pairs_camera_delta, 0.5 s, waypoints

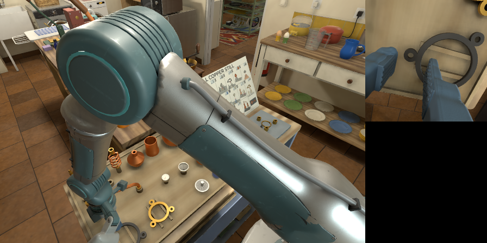R -214 334 658, 6 78 62, 64 45 -62, 38. Base. Camera 738, -3 -75 -66

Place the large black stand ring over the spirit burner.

position x=+1 y=+28 z=+29 | base forward=+0 left=+0 turn_left=+0.0
